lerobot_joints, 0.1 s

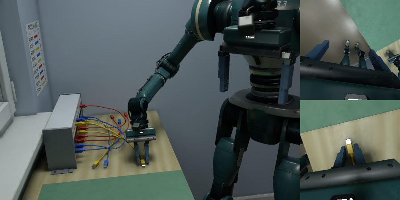R joints -10 44 -16 100 52 -61 -37, 354 -305 16, 21 27 -94, 78 -62 0, 23. L joints 106 34 -93 81 102 -97 47, 524 181 426, 0 0 -100, 0 -100 0, 110. Torso joints 484. Base. Camera 1074 430 615, -68 -65 -33, -68 73 -4
{"right_j1.pos": -9.6, "right_j2.pos": 44.1, "right_j3.pos": -15.7, "right_j4.pos": 99.7, "right_j5.pos": 51.6, "right_j6.pos": -60.6, "right_j7.pos": -37.4, "right_grip.pos": 21, "left_j1.pos": 105.8, "left_j2.pos": 34.0, "left_j3.pos": -93.4, "left_j4.pos": 81.0, "left_j5.pos": 102.1, "left_j6.pos": -97.4, "left_j7.pos": 47.4, "left_grip.pos": 100, "t1.pos": 484.4, "forward.pos": 0.0, "left.pos": 0.0, "turn_left.pos": 0.0}

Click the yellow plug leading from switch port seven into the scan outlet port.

{"right_j1.pos": -9.6, "right_j2.pos": 44.1, "right_j3.pos": -15.7, "right_j4.pos": 99.6, "right_j5.pos": 51.6, "right_j6.pos": -60.6, "right_j7.pos": -37.4, "right_grip.pos": 0, "left_j1.pos": 105.8, "left_j2.pos": 34.0, "left_j3.pos": -93.4, "left_j4.pos": 81.0, "left_j5.pos": 102.1, "left_j6.pos": -97.4, "left_j7.pos": 47.4, "left_grip.pos": 100, "t1.pos": 484.4, "forward.pos": 0.2, "left.pos": -0.1, "turn_left.pos": 0.0}
